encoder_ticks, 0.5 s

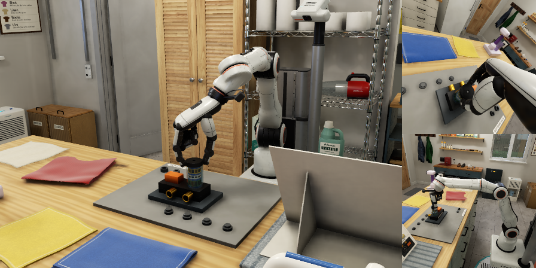R joints -8 18 73 -57 83 42, 718 -14 149, 2 1 -100, 62 -79 0, 28, tips 20 33 176, 22 100 178, 9 64 89, -15 61 80, -31 59 72. Torso joints 376. Base. Camera 1719 572 578, -84 -47 -29, -48 88 -2
1962,2254,2880,1404,2995,2527,28,20,33,176,22,100,178,9,64,89,-15,61,80,-31,59,72,376,0,0,2048

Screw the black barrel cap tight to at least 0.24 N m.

1926,2466,2564,1107,3496,2586,13,24,51,172,23,82,174,9,64,89,-15,60,80,-30,59,73,376,0,0,2048
